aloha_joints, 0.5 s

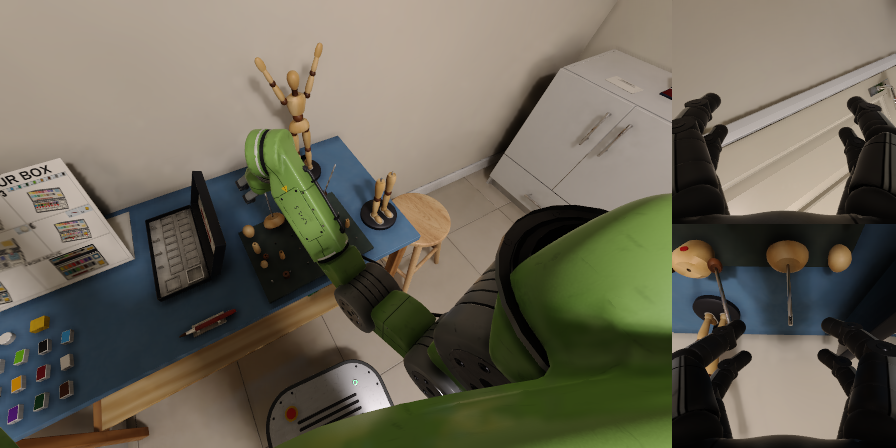R joints -19 0 53 77 134 120 56, 610 -42 919, 54 9 -84, -16 99 0, 74, tips 18 -45 147, 18 45 147, -18 45 147, -18 -45 147. L joints 31 104 62 11 25 -154 52, 337 525 1600, 28 85 -46, -38 -34 -86, 125, tips 18 70 147, 18 -70 146, -18 -70 147, -18 70 147. Torso joints 613. Base. Head -23 56. Camera 98 -26 1448, 52 -22 -83, -39 -92 0
[0.548, 1.821, 1.083, 0.191, 0.443, -2.685, 0.911, 0.99, 0.018, 0.070, 0.147, 0.018, -0.070, 0.146, -0.018, -0.070, 0.147, -0.018, 0.070, 0.147, -0.323, 0.007, 0.931, 1.337, 2.337, 2.101, 0.974, 0.59, 0.018, -0.045, 0.147, 0.018, 0.045, 0.147, -0.018, 0.045, 0.147, -0.018, -0.045, 0.147, 0.613, 0.000, 0.000, 0.000, -0.397, 0.974]

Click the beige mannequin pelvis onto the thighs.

[0.550, 1.818, 1.086, 0.192, 0.446, -2.685, 0.911, 0.99, 0.018, 0.070, 0.147, 0.018, -0.070, 0.146, -0.018, -0.070, 0.147, -0.018, 0.070, 0.147, -0.354, -0.033, 0.681, 1.392, 2.492, 1.709, 1.255, 0.59, 0.018, -0.045, 0.147, 0.018, 0.045, 0.147, -0.018, 0.044, 0.147, -0.018, -0.045, 0.146, 0.613, 0.000, 0.000, 0.000, -0.398, 0.975]
